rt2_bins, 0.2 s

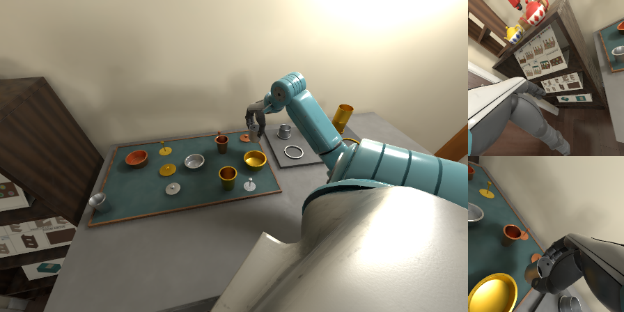R 408 -538 921, 0 0 -100, 92 -40 0, 40, tips 15 18 124, 21 74 125, 4 73 125. L 516 257 1015, 0 0 -100, -100 0 0, 96, tips 15 12 123, 21 -106 124, 4 -106 125. Base. Head -52 45. Camera 133 -64 1328, 44 -55 -71, -79 -62 0

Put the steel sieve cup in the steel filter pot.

0 117 95 133 128 128 106 186 128 128 128 128 128 128 128 128 128 128 128 128 128 128 128 0 128 128 128 128 128 128 128 128 128 128 128 128 128 128
